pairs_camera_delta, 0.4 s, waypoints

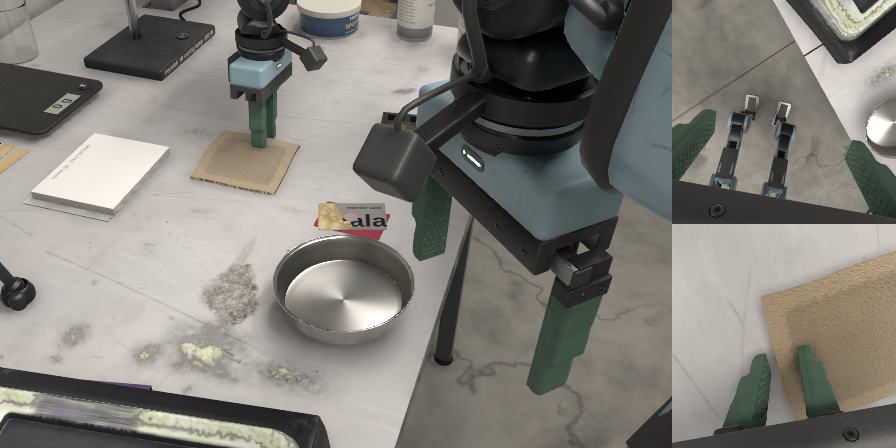R -104 -130 1044, -3 84 55, -31 51 -80, 24. L 88 44 431, -1 78 63, -44 -56 70, 110. Camera 567, 1 -78 -63

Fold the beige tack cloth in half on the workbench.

R: position x=-2 y=+4 z=-5 rotation rx=+7.1 ry=+1.6 rz=-1.9 grip=-14 | L: position x=+0 y=+0 z=+0
